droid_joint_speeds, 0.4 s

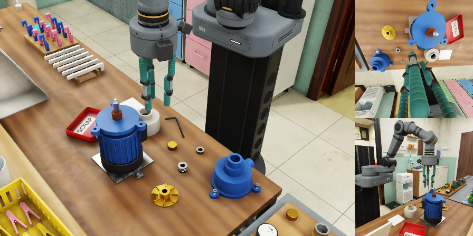R joints -41 36 23 97 -19 70 -48, 543 137 196, 1 0 -100, 56 -83 0, 38. Torso joints 750. Base. Camera 1048 639 732, -58 -50 -64, -66 75 1

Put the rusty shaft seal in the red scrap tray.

[0.45, -0.29, 0.26, -0.74, -0.22, 0.60, -0.37, 0.70, 0.000, 0.000, 0.000, 0.000]
